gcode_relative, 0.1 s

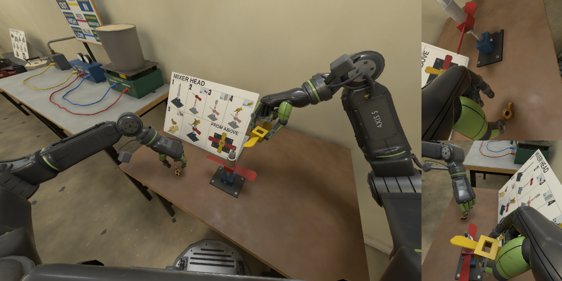R 400 -119 256, -40 33 -86, 65 76 -1, 18, tips 15 24 124, 15 68 125, 7 45 62, -10 43 56, -22 42 51. L 397 158 62, 1 0 -100, -2 100 0, 24, tips 15 -20 124, 15 -74 125, 6 -44 74, -10 -40 66, -22 -39 60. Base. Camera 102 5 528, 68 4 -73, 6 -100 0

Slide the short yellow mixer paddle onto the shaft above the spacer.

T1 G91 G1 X-6.1 Y17.5 Z-1.9 A-0.1 B0.0 C3.6 S2.0
T2 G91 G1 X0.0 Y0.4 Z-0.1 A0.0 B0.0 C0.0 S24.3
